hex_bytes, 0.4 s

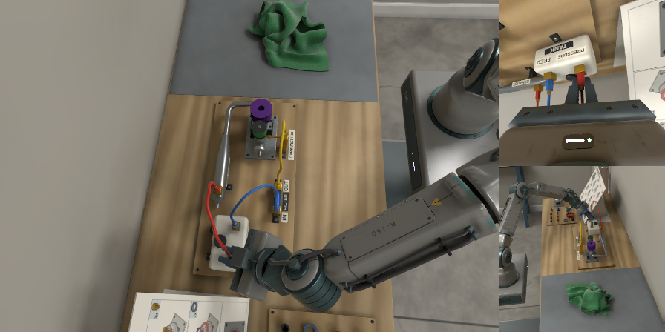R -84 666 61, -65 73 22, -33 0 -94, 10. Camera 759, -6 93 35, 100 6 0

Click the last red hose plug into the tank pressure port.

7FD7FF7F6800800800C26
